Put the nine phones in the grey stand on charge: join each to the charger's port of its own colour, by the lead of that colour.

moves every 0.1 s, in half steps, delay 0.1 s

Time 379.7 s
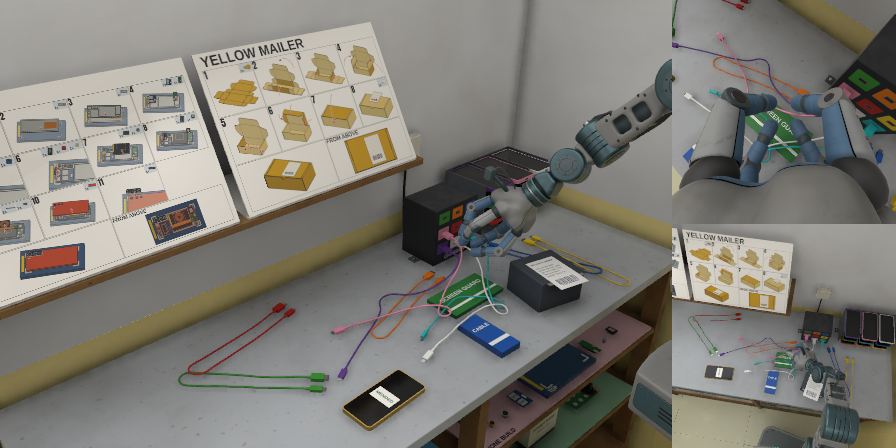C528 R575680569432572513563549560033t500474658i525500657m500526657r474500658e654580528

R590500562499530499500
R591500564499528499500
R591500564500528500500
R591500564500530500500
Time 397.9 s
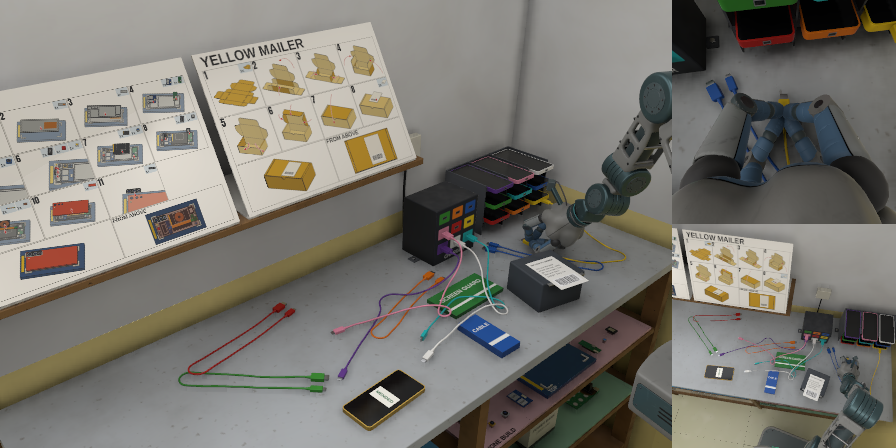C528 R624709618464572559587550493004t500488654i509500654m500511654r490500653e658595553

Rt500498501i500500501m500501501r499500501
Ri499500500m500500501
Rt500501500i496500499m500498500r502500500
Rt500502499i495500497m500497499r503500499
Rt500503499i494500497m500496498r505500498
Rt500497502i506500502m500507504r492500504
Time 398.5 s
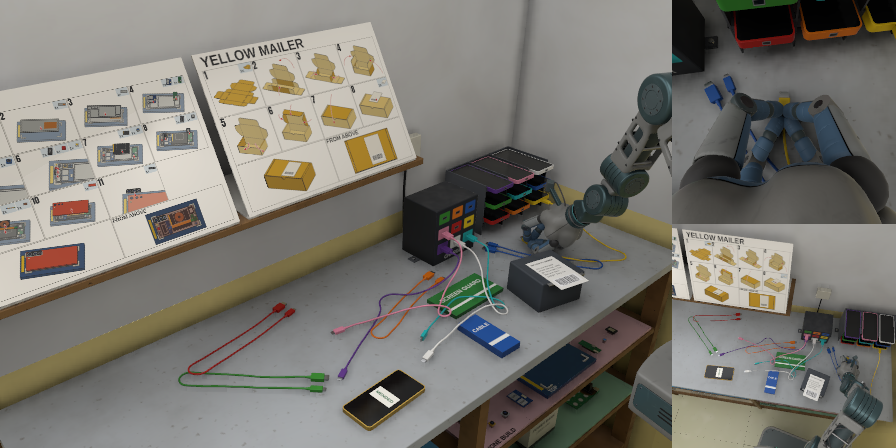C528 R623709618464572559587550493006t500486655i511500655m500511654r489500654e658596554

Ri507500503m500509505r490500505
R500504500m500510505r489500505
Rr489500505
Rm500510505r489500505
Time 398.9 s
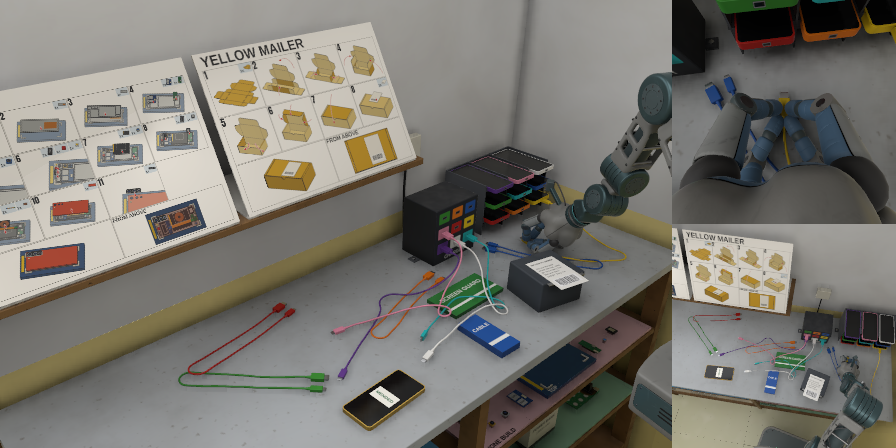C528 R623709618463571560587550494010t500484657i516500657m500512655r488500655e658596554

Rm500511505r488500505
Rm500512505r487500505
Rm500512505r487500505
Rm500513505r486500505
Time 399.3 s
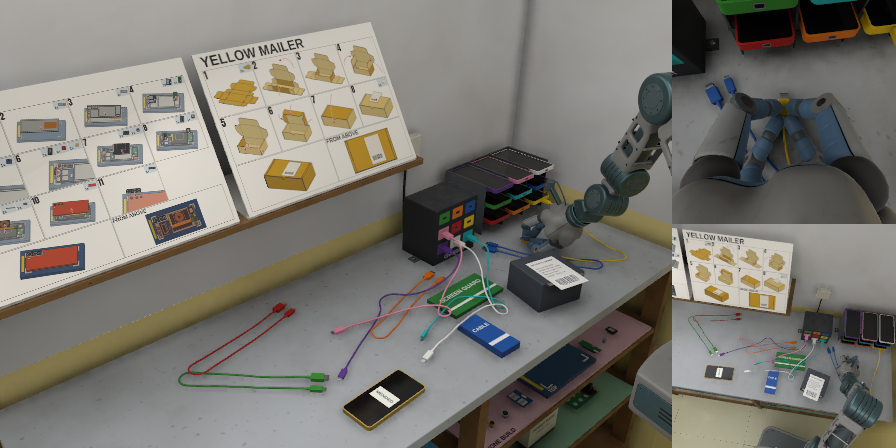C528 R623708618463571560586550494011t500483657i517500658m500513656r487500656e658596554

Rr486500506
Rm500514506r485500506
Rm500514506r485500506
R499510499m500515506r485500506
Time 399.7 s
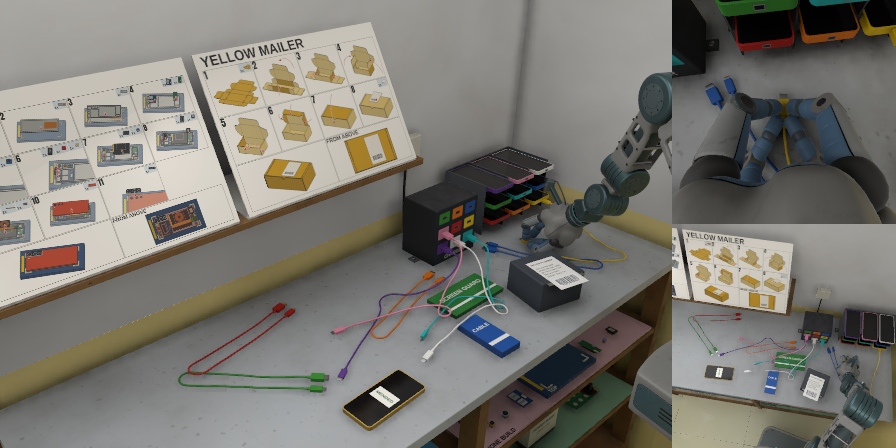C528 R623708618463571560586550494012t500483657i517500658m500515657r485500656e658596554

R499510499m500515505r484500505
Rm500515505r484500505
Rm500515505
Rr485500505
Rm500515505
hold
Rr485500506
hold
R500510497m500515505
